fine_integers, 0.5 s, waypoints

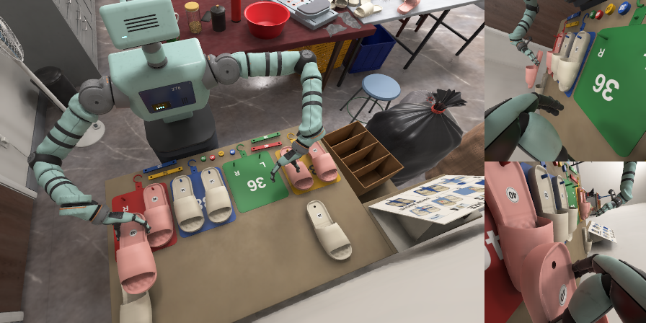R 513 -243 909, 56 2 -83, -1 100 2, 81, tips 13 -10 103, 19 91 103, 4 88 105. L 479 344 926, 42 -1 -91, -1 100 -1, 81, tips 13 15 101, 18 -93 102, 4 -94 103. Base. Camera 802 56 1715, -48 16 -86, 32 95 0
51295,-24268,90898,-13,25499,245,8060,1286,-1026,10300,1893,9115,10349,350,8774,10544,47899,34418,92611,-220,27113,-144,8060,1291,1458,10089,1797,-9325,10173,389,-9414,10270,0,0,0

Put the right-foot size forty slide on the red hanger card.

38558,-29882,90005,-119,25322,148,7173,1211,2224,10515,1880,6550,10885,231,7207,10547,47878,34412,92624,-223,27114,-138,8060,1308,1467,10087,1803,-9382,10208,392,-9489,10215,0,-22,-2
